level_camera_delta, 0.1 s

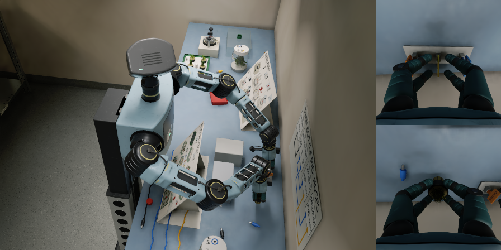R 352 1338 871, 14 99 -1, 14 -1 99, 17, tips 19 -17 131, 19 17 130, -19 18 131, -19 -20 131. L 437 1373 1079, 17 98 -3, 20 -1 98, 23, tips 19 20 131, 19 -19 131, -19 -20 131, -19 20 131. Base. Camera 1425, 2 71 70, 100 -2 0

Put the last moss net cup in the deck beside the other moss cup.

R496431501500500500485t499509497i500487495m500483493r500516495 L500500500500500500501t500500500i500500500m500499500r500500500
